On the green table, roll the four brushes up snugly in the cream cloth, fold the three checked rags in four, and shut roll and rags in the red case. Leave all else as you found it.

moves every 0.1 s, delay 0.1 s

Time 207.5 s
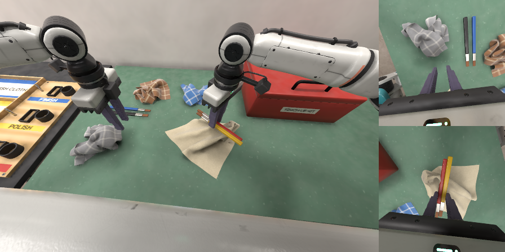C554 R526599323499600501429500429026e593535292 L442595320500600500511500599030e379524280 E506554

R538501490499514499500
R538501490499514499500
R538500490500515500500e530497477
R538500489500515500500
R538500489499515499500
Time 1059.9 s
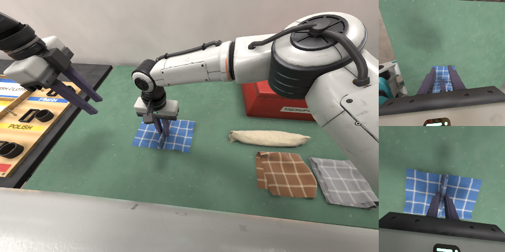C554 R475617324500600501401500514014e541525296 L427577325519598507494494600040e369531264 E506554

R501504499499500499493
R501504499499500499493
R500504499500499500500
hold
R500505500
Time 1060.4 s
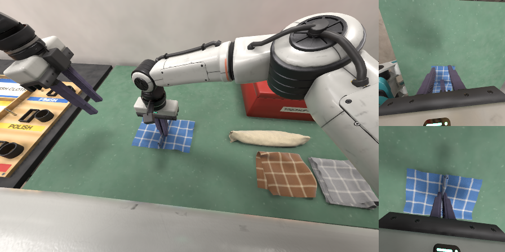C554 R475617324500600501401500513005e541525296 L427577325519598507494494600040e369531264 E506554

hold
hold
R500504499
hold
hold
hold
hold
R500505499
hold
hold
R500504499
hold
hold
hold
hold
R500505499
hold
hold
R500504499
hold
hold
hold
R500505499
hold
hold
R500504499
hold
hold
hold
R500505500
hold
hold
R500504499
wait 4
R500505499
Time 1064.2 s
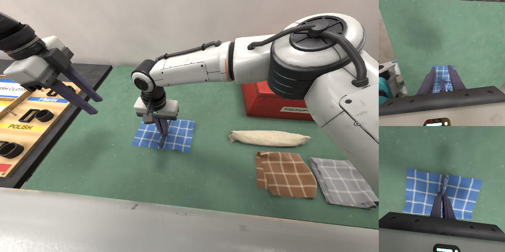C554 R475617324500600501401500513005e541525296 L427577325519598507494494600040e369531264 E506554

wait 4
R500504499
hold
hold
hold
R500505500
hold
hold
R500498500
R500495499
R500492499500501500500
R500490499
R500489500
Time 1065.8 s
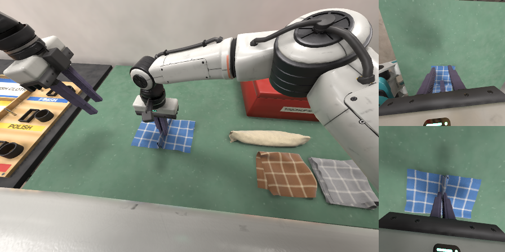C554 R475614323500600500401500514005e541524296 L427577324519598507494494600040e369531264 E506554

R500488500499500500500
R500486499
R500485498
R500484498
R500483498
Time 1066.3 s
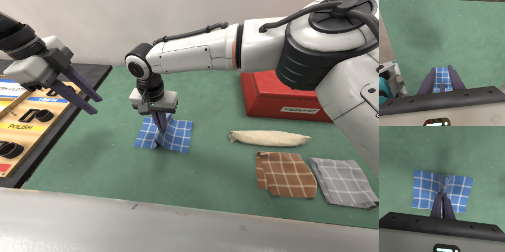C554 R475607323500600500401500514005e542521296 L427577324519598507494494600040e369531264 E506554

R500483498
R499483498e500488497
R499483498
R499483498
R499483496500500501500
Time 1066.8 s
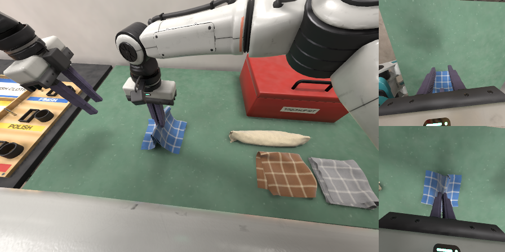C554 R475597322500600500401500514005e543515295 L427577324519598507494494600040e369531264 E506554

R499483494500499503500
R498484493500499504500
R498484493500499503500
R498483493500499503500
R498483493500499503500
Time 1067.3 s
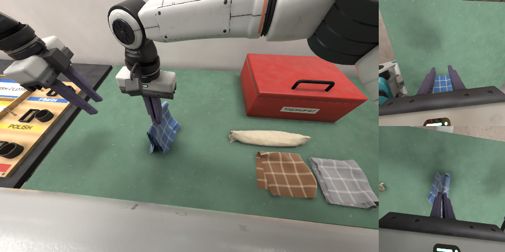C554 R474588318495600500401495512005e547510294 L427577324519598507494494600040e369531264 E506554

R498483493500499503500e507489497
R498484493501500504500e509488497
R497490491501500505500e512492498
R497496489500500506500
R497499487500500506500
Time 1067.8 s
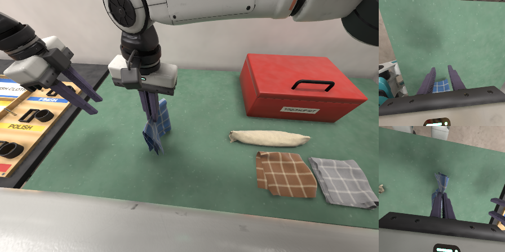C554 R472581314487599502402487511005e552504293 L427577324519598507494494600040e369531264 E506554

R496499487500500506500
R496498487500500506500
R497498487500500506500
R497498487501499506500
R496498487501500506500
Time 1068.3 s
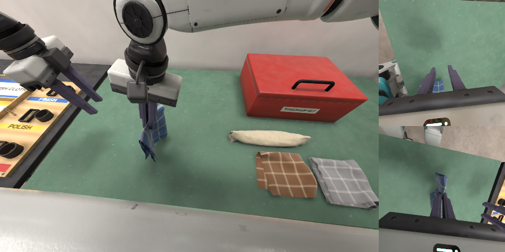C554 R471580307476597502404475511005e560504293 L427577324519598507494494600040e369531264 E506554

R496499487500500506500
R497499487500500506500
R497498487501500506500e510496498
R497498488501500506500e509495497
R498499493
